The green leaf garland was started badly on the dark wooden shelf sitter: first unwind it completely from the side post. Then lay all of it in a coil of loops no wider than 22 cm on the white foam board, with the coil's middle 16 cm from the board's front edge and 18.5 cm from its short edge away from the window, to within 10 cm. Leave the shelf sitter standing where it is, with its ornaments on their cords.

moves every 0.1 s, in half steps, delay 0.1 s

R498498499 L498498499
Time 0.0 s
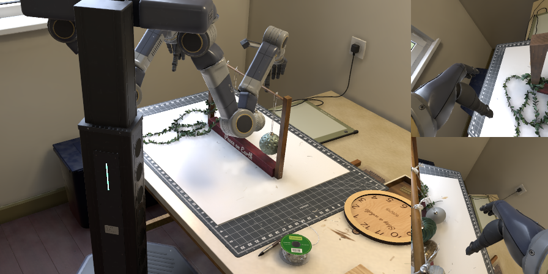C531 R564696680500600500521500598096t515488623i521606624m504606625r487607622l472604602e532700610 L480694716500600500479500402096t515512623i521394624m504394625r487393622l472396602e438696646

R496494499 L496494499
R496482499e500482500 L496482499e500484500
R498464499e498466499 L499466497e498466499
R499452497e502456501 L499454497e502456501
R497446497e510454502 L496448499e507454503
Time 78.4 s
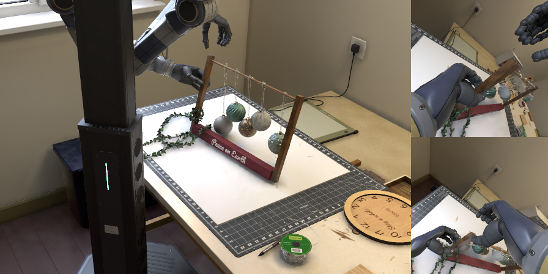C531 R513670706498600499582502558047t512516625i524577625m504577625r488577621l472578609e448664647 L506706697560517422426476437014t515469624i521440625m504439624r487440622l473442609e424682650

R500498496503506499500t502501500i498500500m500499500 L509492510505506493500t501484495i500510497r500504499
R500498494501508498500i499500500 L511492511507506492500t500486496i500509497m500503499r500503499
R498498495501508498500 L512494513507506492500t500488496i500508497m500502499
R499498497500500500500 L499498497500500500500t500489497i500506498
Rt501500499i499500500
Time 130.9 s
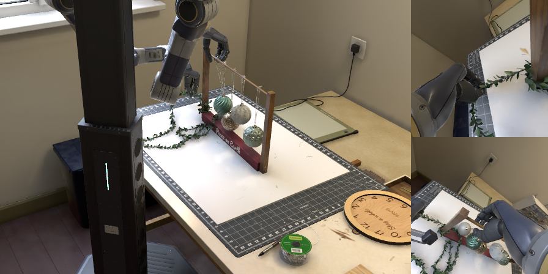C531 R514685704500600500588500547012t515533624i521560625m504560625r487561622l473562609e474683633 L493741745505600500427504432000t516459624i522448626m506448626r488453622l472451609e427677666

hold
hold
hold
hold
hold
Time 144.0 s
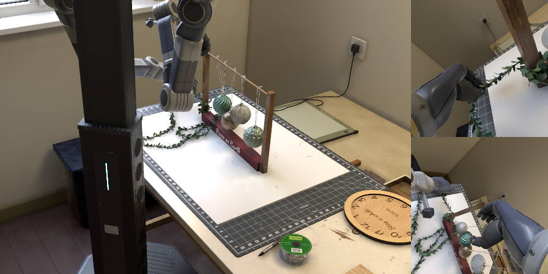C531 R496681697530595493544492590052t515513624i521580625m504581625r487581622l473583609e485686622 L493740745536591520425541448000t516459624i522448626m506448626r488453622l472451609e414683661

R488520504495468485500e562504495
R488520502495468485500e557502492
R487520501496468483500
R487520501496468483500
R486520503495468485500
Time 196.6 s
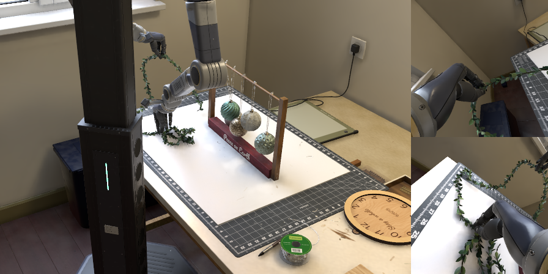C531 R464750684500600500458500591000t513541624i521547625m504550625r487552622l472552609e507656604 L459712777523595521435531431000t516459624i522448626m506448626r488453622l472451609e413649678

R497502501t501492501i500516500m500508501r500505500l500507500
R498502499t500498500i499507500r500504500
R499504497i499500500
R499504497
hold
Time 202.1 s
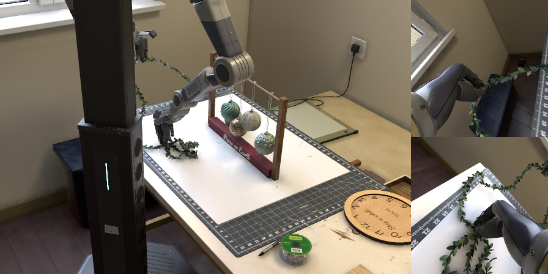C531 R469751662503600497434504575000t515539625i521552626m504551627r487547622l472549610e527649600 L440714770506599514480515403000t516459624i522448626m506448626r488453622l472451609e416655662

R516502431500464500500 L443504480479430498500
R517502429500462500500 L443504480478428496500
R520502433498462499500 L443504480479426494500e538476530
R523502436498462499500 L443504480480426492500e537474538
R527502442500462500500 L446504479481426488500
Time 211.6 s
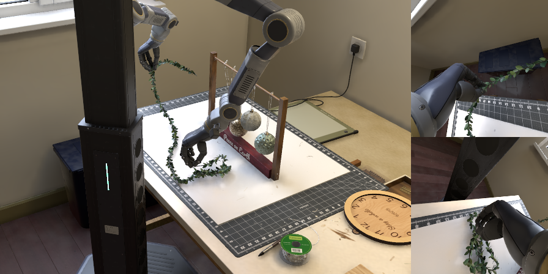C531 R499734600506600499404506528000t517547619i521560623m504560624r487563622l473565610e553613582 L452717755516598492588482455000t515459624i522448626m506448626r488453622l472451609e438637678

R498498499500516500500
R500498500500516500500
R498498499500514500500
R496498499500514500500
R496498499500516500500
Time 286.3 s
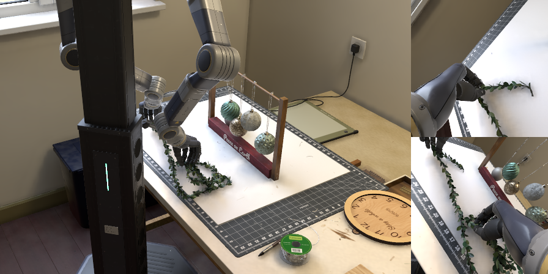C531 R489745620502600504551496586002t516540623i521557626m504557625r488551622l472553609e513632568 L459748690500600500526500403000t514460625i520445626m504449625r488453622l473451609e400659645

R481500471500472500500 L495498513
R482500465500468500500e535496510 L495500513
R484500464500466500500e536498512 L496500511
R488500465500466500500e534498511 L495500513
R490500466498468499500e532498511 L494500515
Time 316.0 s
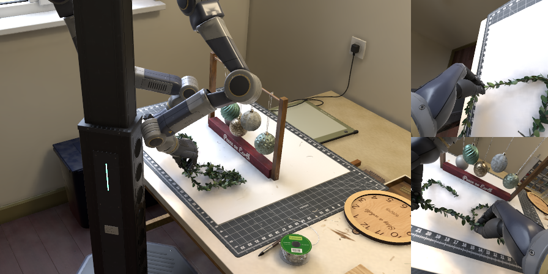C531 R489741611495596527588491547000t514540625i517549625m504546624r488547622l473549609e531655580 L468743650503599484595493471000t515458626i522447626m504451624r488453622l472451609e418675638

hold
hold
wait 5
Lt501480492i498510496m501500499r500497500l500498501
Lt500495497i499497500m501493501r500492500l499491501
Lt500508498i499491499m500487501r500488500l500485501
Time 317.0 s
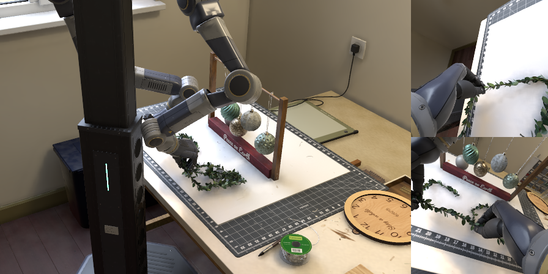C531 R489741611495596527588491547000t514540625i517549625m504546624r488547622l473549609e531655580 L468743650503599484595493471000t515459626i521448626m504451624r488452622l472449610e418675638

Lt500510498i500489500m500487501r500487500l500489500
Lt501511498i500486499
Lt500506500i500494499r500495500l501497499
Li500499500
Li500502500
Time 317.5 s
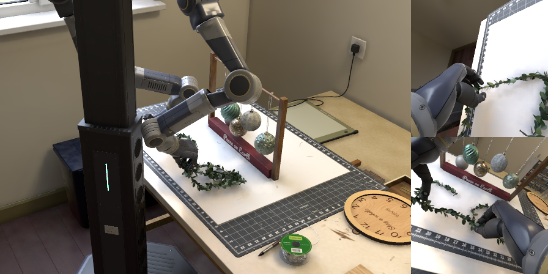C531 R489741611495596527588491547000t514540625i517549625m504546624r488547622l473549609e531655580 L468743650503599484595493471019t515470624i521435625m504438625r488437622l472436609e418675638

L500500500494500509500l500499500
L502500501487500521500
L503498503483498526500
R500500500 L503498503482498525500
L501498503489500517500
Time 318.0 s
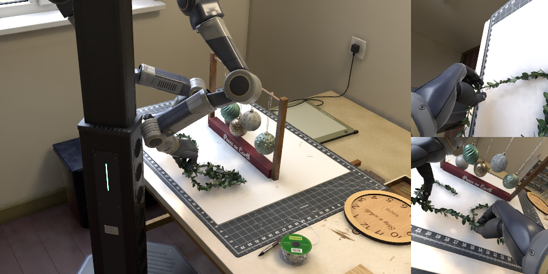C531 R489741611495596527588491547000t514540625i517549625m504546624r488547622l473549609e531655580 L468742650488596475596504472018t515469624i521437626m504437625r488437622l473435609e427672639

hold
hold
hold
L498500499498500499500
hold
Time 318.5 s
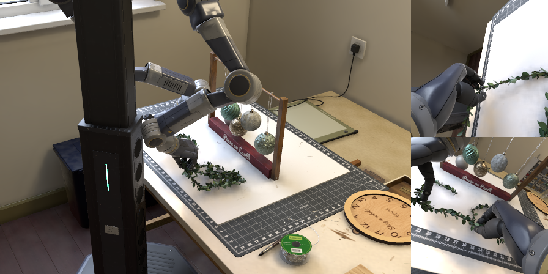C531 R489741611495596527588491547000t514540625i517549625m504546624r488547622l473549609e531655580 L468742650483594472595508471018t515469624i521437626m504437625r488437622l473435609e433669641

L500500500500500500500
hold
hold
L498502499
L497504497t500496500i500505500m500503500r500505500l500504500
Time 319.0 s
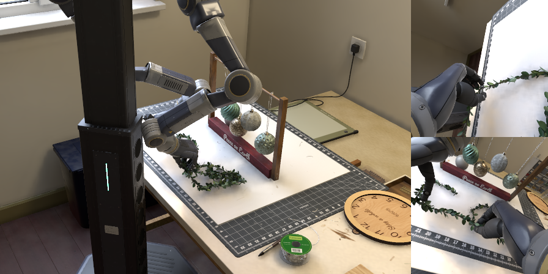C531 R489741611495596527588491547000t514540625i517549625m504546624r488547622l473549609e531655580 L468742650483594471595508471018t515469624i521437626m504437625r488437622l473435609e433669641

L499504497m500504500r500506500l500505500
Lt500496500i500506499l500505500
Lt500496500i500506499m500504500r500506500l500505500
Lt500496500i500505500m500504500r500506500l500505500
Lt500496500m500504500r500506500l500505500
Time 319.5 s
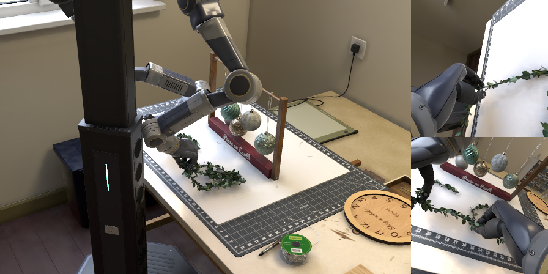C531 R489741611495596527588491547000t514540625i517549625m504546624r488547622l473549609e531655580 L468743650483594471595508471006t515464624i521444625m504442625r487444622l472441609e433669641

Lt500495500i500505500m500504500r500506500l500505500
Lt500494500i500506499m500505500r500506500l500505500
Li500507499m500505500l500506500
Lt500497499i500503499m500506500
Lm500507499
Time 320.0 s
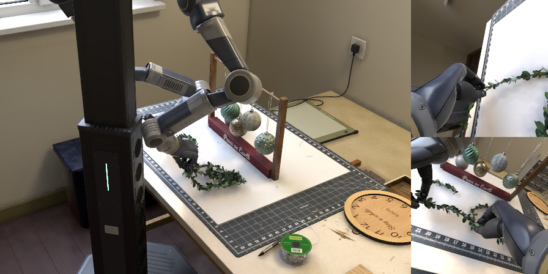C531 R489741611495596527588491547000t514540625i517549625m504546624r488547622l473549609e531655580 L468743650483594471595508471004t515465626i522445627m504446626r487452622l472449610e433669641

Lt500489497i499507498m500503498
Lt501480494i499509497m500504497
Lt502472491i498512495m501505496
Lt502471490i498514495
Lm501506497
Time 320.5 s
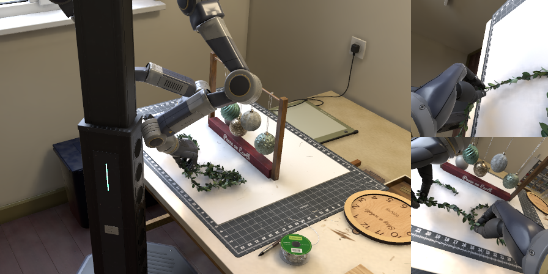C531 R489741611495596527588491547000t514540625i517549625m504546624r488547622l473549609e531655580 L468743650483594471595508471002t516464626i521448626m504448626r487453622l472451609e433669641

hold
hold
hold
hold
hold
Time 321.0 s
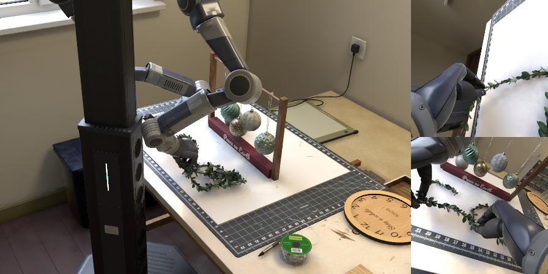C531 R489741611495596527588491547000t514540625i517549625m504546624r488547622l473549609e531655580 L468743650483594471595508471000t515462626i520447626m504447626r487453622l472451609e433669641

hold
hold
hold
L496494499507508492500
L496490499516516482500
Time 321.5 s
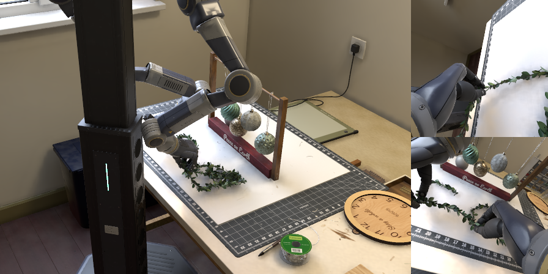C531 R489741611495596527588491547000t514540625i517549625m504546624r488547622l473549609e531655580 L468743650484595472595508470000t515462626i520447626m504447626r487453622l472451609e433669641

L494486498517520479500
L495484496515522478500
L497484497513526479500
L498484499510526480500
L500484500507528481500
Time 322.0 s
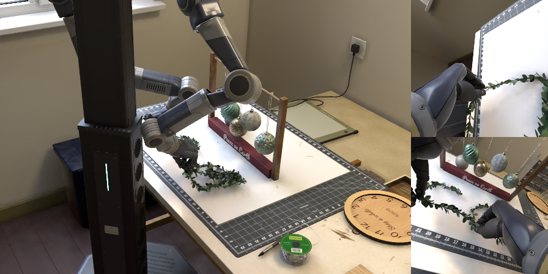C531 R489741611495596527588491547000t514540625i517549625m504546624r488547622l473549609e531655580 L468739650499599488587495451000t515462626i520447626m504447626r487453622l472451609e418675638

L498486499507530483500
L499486497503532486500e460510525
L499488497501534487500e464508527
L498492499498534493500
L499494497498536495500
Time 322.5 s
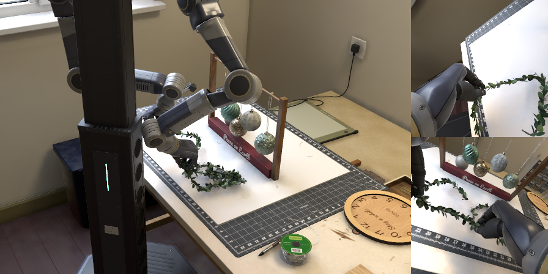C531 R489741611495596527588491547000t514540625i517549625m504546624r488547622l473549609e531655580 L468735650509599490569486429000t516462626i520447626m504447626r487453622l472451609e406679643

L501494498495536496500
L500494500496536499500
L500496500498534499500
L501498498500534500500
L501500498501536498500
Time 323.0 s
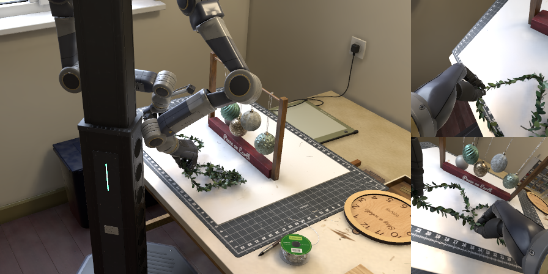C531 R489741611495596527588491547000t514540625i517549625m504546624r488547622l473549609e531655580 L469734649507598484541482410000t516462626i520447626m504448626r487453622l472451609e399679645

L501500498501536498500
L498500499500532500500
L498498499500528500500
L500500500500524500500
L500500500500518500500
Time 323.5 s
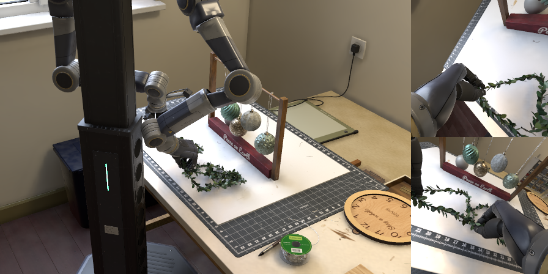C531 R489741611495596527588491547000t514540625i517549625m504546624r488547622l473549609e531655580 L469734648502598483508483402000t516462626i520447626m504448626r487453622l472451609e394679646

hold
L498500499500502500500
hold
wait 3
L498498499500514494500
L499498497501528487500
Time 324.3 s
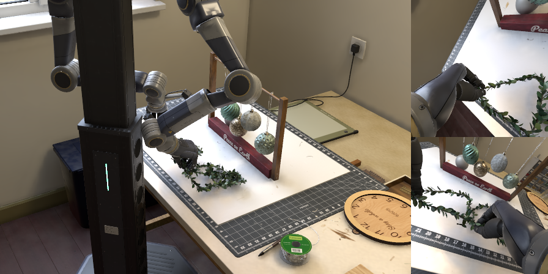C531 R489741611495596527588491547000t514540625i517549625m504546624r488547622l473549609e531655580 L469734648500598483502483402000t516462626i520447626m504448626r487453622l472451609e392679647

L497500497501532486500
L498500499501530487500
R499500497500498500500 L504500501499524491500
R500502494500494500500 L512500503500518496500
R502504490500488500500e513502511 L523500501501516496500
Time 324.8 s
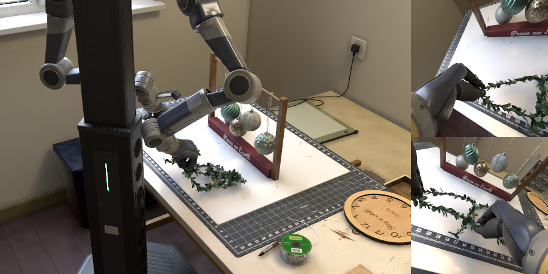C531 R488741611495596527588491547000t514540625i517549625m504546624r488547622l473549609e531655580 L470734648506598482475484405000t516462626i520447626m504448626r487453622l472451609e382678649

R503508488500486500500 L530500501500520494500
R503514488500484500500 L530502499502524490500
R503516488500482500500 L531502497501524487500
R501516487500482500500 L535502494499524487500
R501516487500482500500 L535502492498526488500
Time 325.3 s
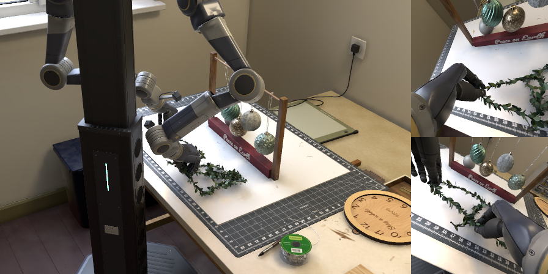C531 R489744609492596526581491557000t514540625i517549625m504546624r488547622l473549609e534655582 L477734647509598482457487411000t516462626i520447626m504448626r487453622l472451609e383679648

R501514487500482500500 L536500491500526489500
R501510487500482500500 L536500491499526491500
R501506487500484500500 L537500489500528496500
R501502487500484500500e511502515 L535500488499526497500
R500500489500484500500 L530498488499522497500
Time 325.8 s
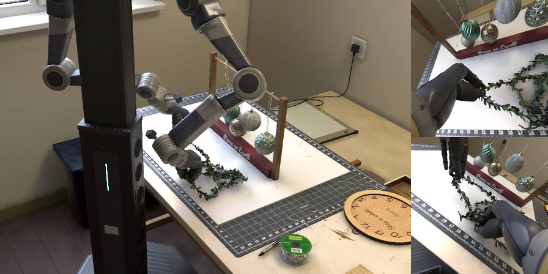C531 R490747605487596524569491571000t514540625i517549625m504546624r488547622l473549609e537656585 L488735644512597478433491426000t516462626i520447626m504448626r487453622l472451609e386679647

R499500491500488500500 L523498492500518500500
L510498495500510500500
R499500497
hold
hold
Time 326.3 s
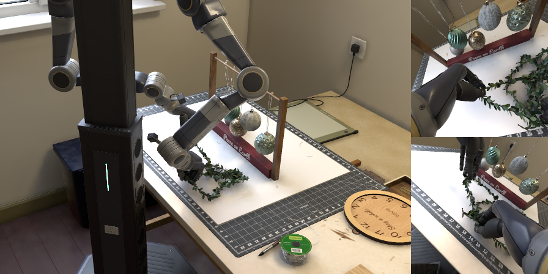C531 R490748603485596523563491577000t514541625i517549625m504546624r488547622l473549609e538656587 L494734642509597476424491436000t516462626i520447626m504448626r487453622l472451609e390679646

hold
hold
hold
R499500497500494500500 L508500497500506500500
R500500494500490500500 L518502492500514500500
R500500489500486500500 L527502485500522500500
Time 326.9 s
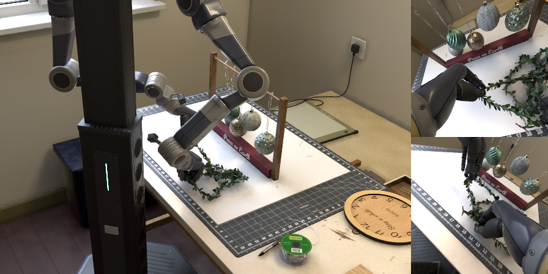C531 R490748602484596522561492579000t514541625i517549625m504546624r488547622l473549609e539656587 L495735641509597476422492438000t516462626i520447626m504448626r487453622l472451609e390679646

R501498487500482500500 L534502479500528500500
R501498486500480500500 L537502476500530500500
R501500486500480500500 L541502473501530498500
R501500486501480498500e508504518 L540502470501532498500
R500500485501480498500 L537502467500534500500
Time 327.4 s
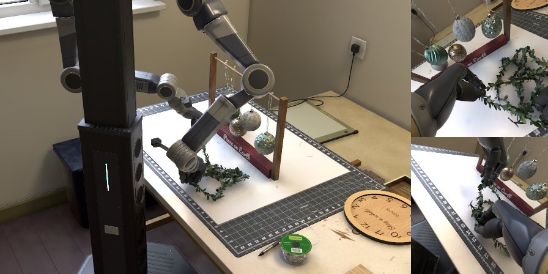C531 R490748599481596519547492588000t514541625i517550625m504546624r488547622l473549609e542655590 L505736634502597475408492461000t516462626i520447626m504448626r487453622l472451609e400679645

R500500485500480500500 L535502465500532500500
R500500485500478500500 L536500463501532498500
R499500487500478500500 L534498462501532498500
R500500489500480500500 L532498463500532500500
R498500495500480500500t504522491 L528498466498532499500
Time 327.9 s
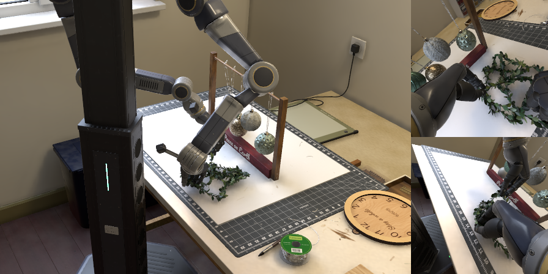C531 R491748595478596515529491595000t514541625i517550625m503546624r488547622l473549609e545655595 L514737624494597475401491490000t516462626i520447626m504448626r487453622l472451609e412677645

R496500499500480500500 L526496472499530497500
R496498500502482501500 L523496475501528498500
R496498500502484501500e506504522 L518496477500524500500
R496500500500488500500 L514496482500520500500
R494500500500492500500 L510496487501514498500
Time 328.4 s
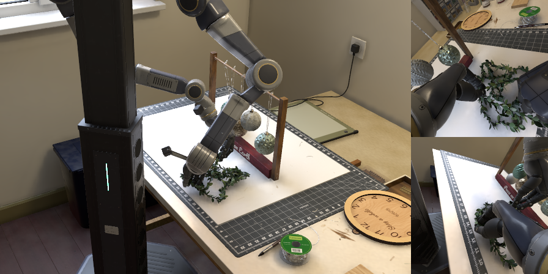C531 R492748594475596512513491599000t514541625i517550625m503546624r488547622l473548609e547655600 L520737616488597477402491515000t516462626i521447626m504448626r487453622l472451609e424674644

R494500500500494500500 L507496492499508497500
hold
hold
hold
R494498500500496500500 L506498496501506498500
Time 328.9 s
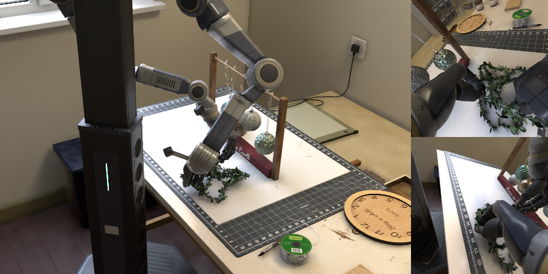C531 R492748594475596511510491599000t514541625i517550625m503546624r488547622l473548609e548655601 L520737615487597478402492520000t516462626i521447626m504448626r487453622l472451609e426673644

R494498500500492500500 L508498490501512498500
R495500502500492500500 L511498487500514500500
R493500502500490500500 L512496485500514500500
R494500500500488500500 L511494483501514498500
R492500499500490500500 L510494485501516498500
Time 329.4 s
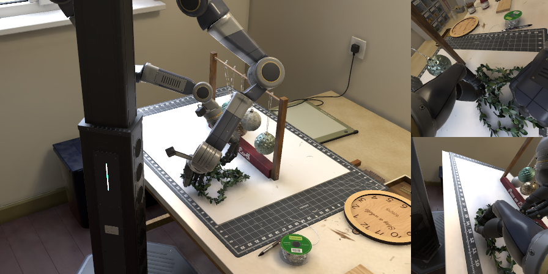C531 R492748595474596509503491600000t514541625i517550625m503546624r488547622l473548609e549655603 L522737611484597479405491531000t516462626i521447626m504448626r487453622l472451609e431670644

R491498501500490500500 L510494487501514498500
R491498501500492500500 L510494487499512497500
R489500500502494501500 L508494490499508497500i499516494
R489500500502494501500 L507492494501506498500
R489498500500496500500
